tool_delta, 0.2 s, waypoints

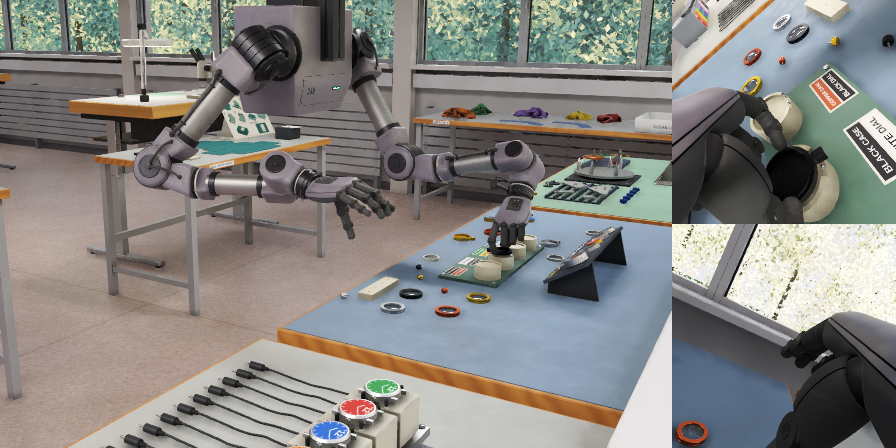R 69 373 1499, 59 78 -18, 61 -59 -53, 96, tips 15 -12 123, 26 105 124, 5 106 125, -16 106 122, -40 102 103. L 413 517 1777, 0 100 0, 51 0 86, 28, tips 15 -18 109, 24 -76 110, 5 -45 63, -12 -43 56, -28 -40 51. Base. Camera 563, 0 24 97, 100 -1 0

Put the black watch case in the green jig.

L500500504500500500485t501488497i499511496m500501501r500501501l500501501 B500500500
